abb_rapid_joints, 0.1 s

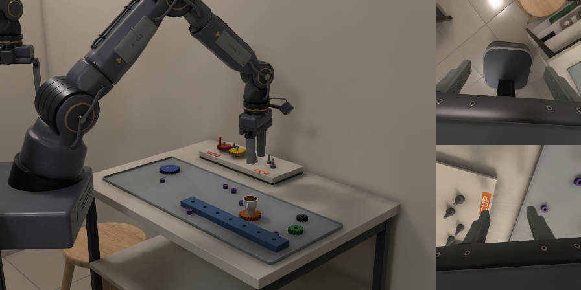R joints 50 31 -17 83 0 49 56, 281 -637 87, 0 0 -100, -87 49 0, 56. L joints -34 33 -6 91 -15 67 37, 445 27 242, 0 0 -100, 0 -100 0, 110. Torso joints 539. Base. Camera -1173 -498 615, 95 -2 -32, -3 -100 -1
T_ROB_R: MoveAbsJ [49.9,31.0,-17.1,83.1,0.1,48.8,55.7], vmax, fine, tool0;
T_ROB_R: g_MoveTo 56.1;
T_ROB_L: MoveAbsJ [-34.3,33.4,-5.8,91.0,-15.5,66.6,36.7], vmax, fine, tool0;
T_ROB_L: g_MoveTo 110.0;
Set_torso [538.6];
Set_base [0.0,0.0,0.0];

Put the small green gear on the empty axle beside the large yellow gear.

T_ROB_R: MoveAbsJ [57.6,28.7,-15.8,85.6,1.5,47.6,43.8], vmax, fine, tool0;
Set_base [-0.1,0.0,0.0];
